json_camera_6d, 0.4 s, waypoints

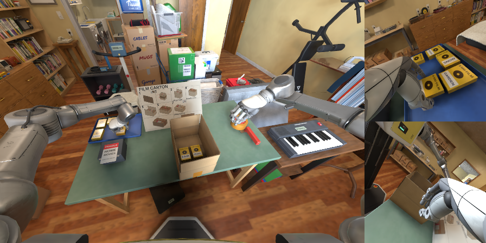R 273 1 602, -30 68 66, -91 1 -42, 10, tips 16 37 134, 25 63 135, 6 64 135, -11 64 131. L -422 52 842, -5 49 87, 98 -15 14, 42, tips 12 -11 134, 17 -91 135, 7 -47 80, -11 -43 72. Base. Head 0 46. Camera 1466, 0 -69 -72
{"right": {"position": [0.273, 0.001, 0.602], "rotation": [0.295, 0.729, -0.617, -0.907, 0.011, -0.422], "gripper": 0.010, "thumb": [0.016, 0.037, 0.134], "index": [0.025, 0.063, 0.135], "middle": [0.006, 0.064, 0.135], "ring": [-0.011, 0.064, 0.131]}, "left": {"position": [-0.422, 0.052, 0.842], "rotation": [-0.198, -0.858, 0.474, 0.979, -0.146, 0.144], "gripper": 0.042, "thumb": [0.012, -0.011, 0.134], "index": [0.017, -0.091, 0.135], "middle": [0.007, -0.047, 0.080], "ring": [-0.011, -0.043, 0.072]}, "base": [0.000, 0.000, 0.000], "head": [-0.001, 0.798]}

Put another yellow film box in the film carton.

{"right": {"position": [0.273, 0.001, 0.602], "rotation": [0.296, 0.730, -0.616, -0.907, 0.011, -0.422], "gripper": 0.010, "thumb": [0.016, 0.037, 0.134], "index": [0.025, 0.063, 0.135], "middle": [0.006, 0.064, 0.136], "ring": [-0.011, 0.065, 0.132]}, "left": {"position": [-0.423, 0.052, 0.843], "rotation": [-0.198, -0.858, 0.474, 0.979, -0.146, 0.144], "gripper": 0.036, "thumb": [0.013, -0.014, 0.134], "index": [0.017, -0.084, 0.135], "middle": [0.007, -0.047, 0.081], "ring": [-0.011, -0.044, 0.072]}, "base": [0.000, 0.000, 0.000], "head": [-0.001, 0.798]}
